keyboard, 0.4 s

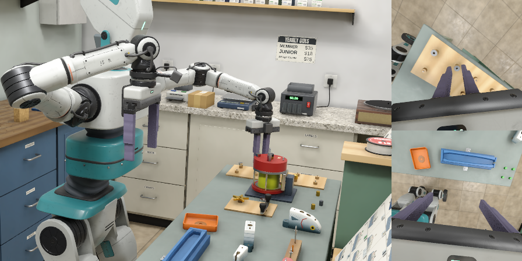R -119 383 1358, 0 100 0, -33 0 -94, 128. L 285 607 2075, 0 100 0, 89 0 45, 26. Base. Camera 654, 1 23 97, 100 -5 0

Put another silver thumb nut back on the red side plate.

L> f15
